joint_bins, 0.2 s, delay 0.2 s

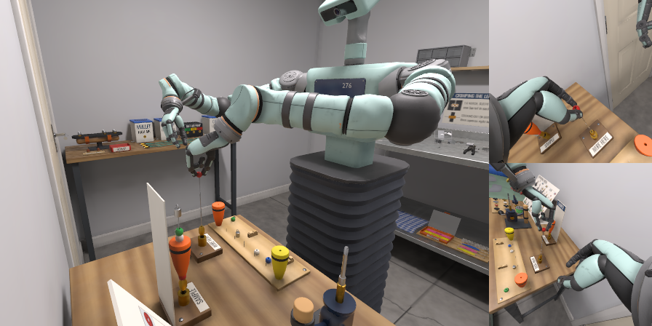R joints 54 51 -30 84 116 -85 29, 541 -186 249, -24 35 -91, 82 57 0, 12, tips 13 22 104, 13 57 106, 5 37 63. L joints 73 36 -62 86 75 -67 83, 570 -6 214, -6 -36 -93, -99 17 -1, 3, tips 13 -27 105, 13 -49 106, 5 -37 57. Torso joints 346. Base. Camera 812 530 407, -55 -79 -28, -82 57 1

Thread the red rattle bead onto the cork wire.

128 128 128 128 128 128 128 38 128 128 128 128 128 128 128 128 128 120 124 126 123 117 137 124 0 128 128 128 128 128 128 128 128 128 128 128 128 128
